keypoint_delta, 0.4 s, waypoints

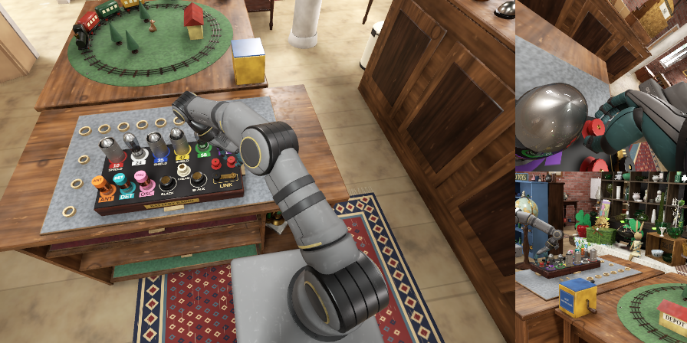R -82 642 476, 0 100 0, 91 0 -41, 31, tips 13 17 104, 18 61 105, 4 61 105. Base. Head -9 56. Camera 724, 0 83 56, 100 0 0

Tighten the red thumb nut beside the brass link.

R498499499501501450501501552t500500500i500499500m500500500 B500500500
